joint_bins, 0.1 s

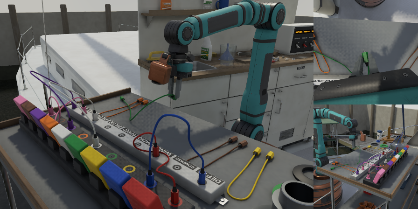R joints 26 -8 107 2 76 -23, 543 -229 111, 10 -1 -100, 6 100 -1, 16. Camera 1389 131 436, -83 -42 -37, -46 89 0

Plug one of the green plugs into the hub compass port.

119 126 131 128 114 143 1
